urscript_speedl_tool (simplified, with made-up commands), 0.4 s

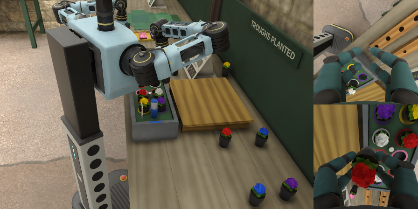R 58 622 1132, 16 99 1, -98 16 -13, 35, tips 19 -25 131, 19 26 131, -19 26 131, -19 -26 131. L -181 612 1451, 0 100 0, 53 0 85, 16, tips 18 16 131, 19 -16 131, -19 -16 131, -19 16 131. Base. Camera 862, 1 59 81, 100 -2 0

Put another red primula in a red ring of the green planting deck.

right: speedl(in_tool([-0.169, 0.158, -0.002, 0.00, 0.00, 0.00]), a=5)
right: rq_move(210)
right: set_thumb([0.000, 0.000, 0.000])
right: set_index([0.000, 0.000, 0.000])
right: set_middle([0.000, 0.000, 0.000])
right: set_ring([0.000, 0.000, 0.000])
left: speedl(in_tool([0.000, 0.000, 0.000, 0.00, 0.00, 0.00]), a=5)
left: rq_move(218)
left: set_thumb([0.000, 0.000, 0.000])
left: set_index([0.000, 0.000, 0.000])
left: set_middle([0.000, 0.000, 0.000])
left: set_ring([0.000, 0.000, 0.000])
set_base([0.000, 0.000, 0.000])
